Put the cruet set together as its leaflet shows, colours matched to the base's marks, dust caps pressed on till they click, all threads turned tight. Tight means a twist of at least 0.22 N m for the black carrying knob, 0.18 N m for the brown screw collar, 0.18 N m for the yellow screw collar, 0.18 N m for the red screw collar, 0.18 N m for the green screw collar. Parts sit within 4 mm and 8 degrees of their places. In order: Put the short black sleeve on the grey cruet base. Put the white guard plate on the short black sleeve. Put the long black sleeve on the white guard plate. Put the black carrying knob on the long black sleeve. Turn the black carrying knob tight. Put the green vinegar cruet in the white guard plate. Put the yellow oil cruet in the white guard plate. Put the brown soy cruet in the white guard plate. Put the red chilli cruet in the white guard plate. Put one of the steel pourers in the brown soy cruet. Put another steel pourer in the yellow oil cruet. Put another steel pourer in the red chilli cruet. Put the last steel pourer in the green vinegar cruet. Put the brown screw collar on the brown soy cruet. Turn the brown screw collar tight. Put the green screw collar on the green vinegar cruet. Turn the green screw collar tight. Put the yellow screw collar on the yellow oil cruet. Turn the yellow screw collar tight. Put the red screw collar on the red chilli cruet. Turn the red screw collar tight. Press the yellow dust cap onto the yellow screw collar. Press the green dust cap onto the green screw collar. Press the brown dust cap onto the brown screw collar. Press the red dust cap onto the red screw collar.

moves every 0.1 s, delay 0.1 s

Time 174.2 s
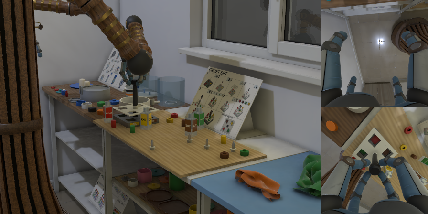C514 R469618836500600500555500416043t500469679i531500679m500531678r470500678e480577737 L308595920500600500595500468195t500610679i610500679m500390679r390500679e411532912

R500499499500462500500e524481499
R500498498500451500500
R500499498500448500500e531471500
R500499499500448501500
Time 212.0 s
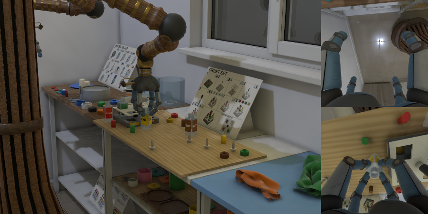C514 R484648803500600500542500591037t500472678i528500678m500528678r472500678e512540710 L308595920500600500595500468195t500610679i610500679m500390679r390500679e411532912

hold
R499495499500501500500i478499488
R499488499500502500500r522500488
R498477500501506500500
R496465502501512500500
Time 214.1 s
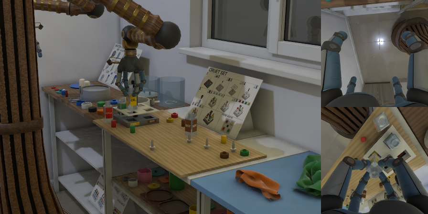C514 R466628819500600499587500550036t500472678i528500678m500528677r472500678e508549725 L308595920500600500595500468195t500610679i610500679m500390679r390500679e411532912

R500499498
Rr521499488
hold
hold
hold
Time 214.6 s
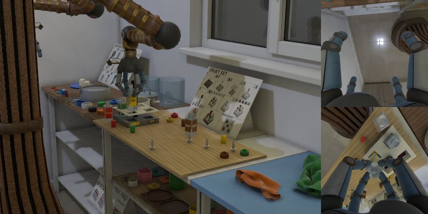C514 R466628819500600500587500550036t500472678i528500678m500528677r472500678e508549724 L308595920500600500595500468195t500610679i610500679m500390679r390500679e411532912

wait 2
R499500499
R499502499
R499503499
R499502499501499500500
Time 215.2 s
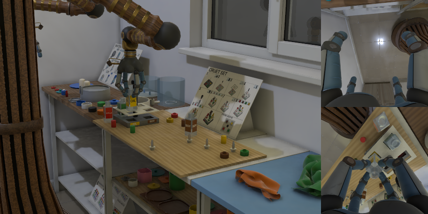C514 R465629819500600500587500550036t500472678i528500678m500528677r472500678e507549725 L308595920500600500595500468195t500610679i610500679m500390679r390500679e411532912

R498502499
R498502499
R499503499
R500504499
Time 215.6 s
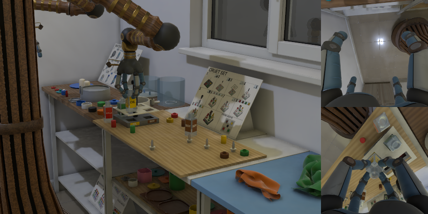C514 R465631819500600500586500550036t500472678i528500678m500528677r472500678e507550724 L308595920500600500595500468195t500610679i610500679m500390679r390500679e411532912

R500504499
R499504499
R499504498
R499504498
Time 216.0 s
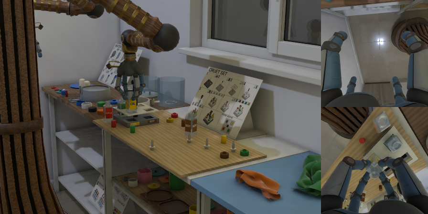C514 R465633820500600500586500550036t500472678i528500678m500528677r472500678e506551724 L308595920500600500595500468195t500610679i610500679m500390679r390500679e411532912

R500504499
R499504499
R499504499
R499504499
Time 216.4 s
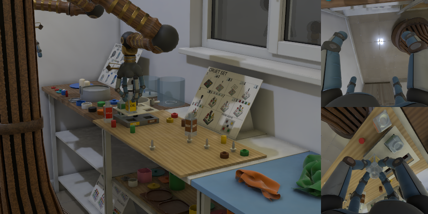C514 R465635819500600500586500550036t500472678i528500678m500528677r472500678e506552724 L308595920500600500595500468195t500610679i610500679m500390679r390500679e411532912

R499504498
R500505498
R500504499
R500504499
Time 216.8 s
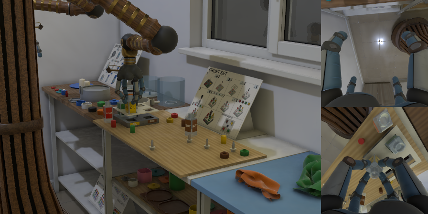C514 R465638819500600500586500550036t500472678i528500678m500528677r472500678e505553724 L308595920500600500595500468195t500610679i610500679m500390679r390500679e411532912

R499504499
R499504499e501499503
R500504498
R500504498
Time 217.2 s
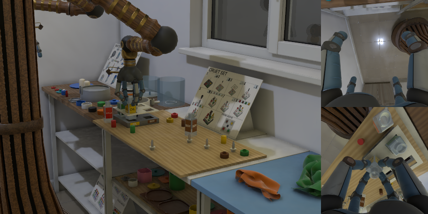C514 R465640820500600500586500550036t500472678i528500678m500528677r472500678e505553725 L308595920500600500595500468195t500610679i610500679m500390679r390500679e411532912

R499503499
R500503499
R500503498
R500503498
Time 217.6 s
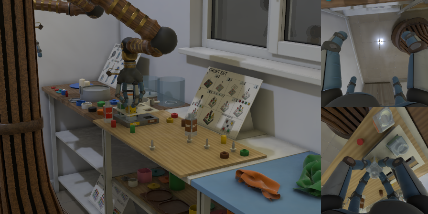C514 R465642820500600500586500550036t500472678i528500678m500528677r472500678e504554725 L308595920500600500595500468195t500610679i610500679m500390679r390500679e411532912

R499503499t500514493m500482491r521499489
R499504499
hold
hold
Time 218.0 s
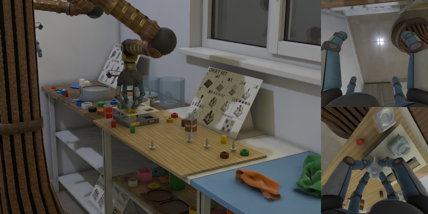C514 R465644819500600500586500550036t500472678i528500678m500528677r472500678e504555725 L308595920500600500595500468195t500610679i610500679m500390679r390500679e411532912

hold
R500500499t500507497i488499495m500491496r511499495
Rt500501500i499500500m500499500r501500500
Rt500499500i501500500m500501500r499500500
Rt500499500i501500500m500501500r499500500
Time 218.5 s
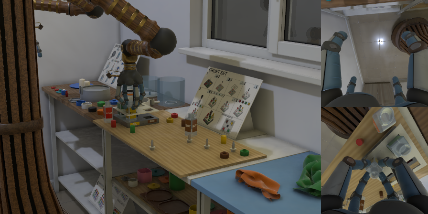C514 R465644820500600500586500550038t500471678i529500679m500529678r471500678e504555725 L308595920500600500595500468195t500610679i610500679m500390679r390500679e411532912

Rt500498499i502500499m500502499r498500499
Rt500498499i502500499m500502499r498500499
Rt500494500i506500500m500506500r494500500
Rm500506501
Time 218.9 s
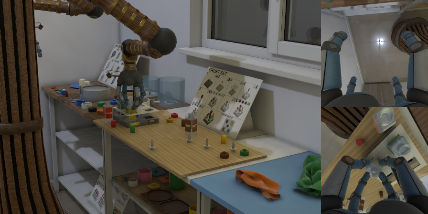C514 R465644820500600500586499550043t500469678i531500678m500531677r469500678e504555724 L308595920500600500595500468195t500610679i610500679m500390679r390500679e411532912

Rt500496501m500504501r496500501
Ri502500500m500502501
hold
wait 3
R499495498
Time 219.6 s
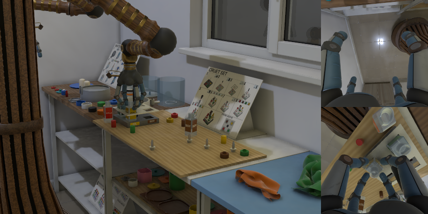C514 R465644820500600500586500550054t500464679i536500679m500537679r464500679e504555724 L308595920500600500595500468195t500610679i610500679m500390679r390500679e411532912

R499488498
R500478499500499500500
R501466498e510485503
R503462496499498500500
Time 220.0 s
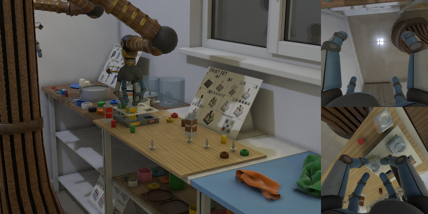C514 R465637819500600501586499551054t500464679i536500679m500537679r464500679e505553724 L308595920500600500595500468195t500610679i610500679m500390679r390500679e411532912

R508465494499497500500
R514470491500497500500
R520476487500497501500
R527482482500497500500e511480479
